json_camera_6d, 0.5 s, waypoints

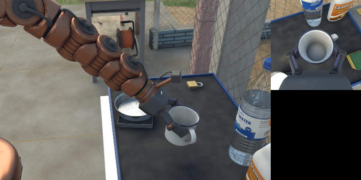R 134 89 774, 75 60 26, -16 55 -82, 81. Camera 1578, 0 -83 -56
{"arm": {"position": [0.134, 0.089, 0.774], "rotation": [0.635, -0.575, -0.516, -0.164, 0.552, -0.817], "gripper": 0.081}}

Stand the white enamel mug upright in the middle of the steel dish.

{"arm": {"position": [0.020, -0.023, 0.899], "rotation": [0.552, -0.761, -0.340, 0.243, 0.537, -0.808], "gripper": 0.072}}
